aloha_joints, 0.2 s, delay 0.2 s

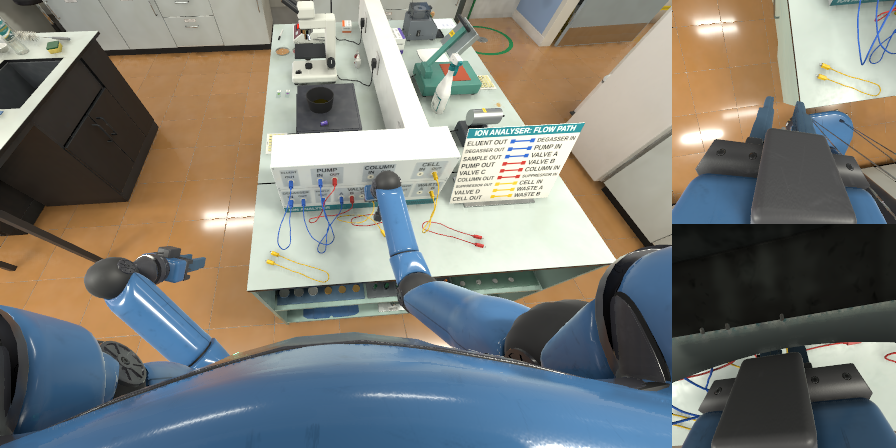R joints -3 19 79 -2 -72 3, 646 -190 896, 43 0 -90, 0 -100 1, 14. L joints 42 -8 135 27 -108 -47, 382 360 1026, 48 -15 -87, -30 -95 0, 30. Torso joints 760. Base. Camera 98 -5 1669, 50 -4 -87, -8 -100 0
[0.738, -0.139, 2.349, 0.469, -1.887, -0.819, 0.31, -0.057, 0.326, 1.378, -0.030, -1.264, 0.056, 0.15, 0.760, 0.000, 0.000, 0.000]

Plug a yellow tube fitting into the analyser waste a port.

[0.736, -0.138, 2.347, 0.468, -1.886, -0.819, 0.31, -0.057, 0.324, 1.383, -0.030, -1.269, 0.056, 0.30, 0.760, 0.000, 0.000, 0.000]
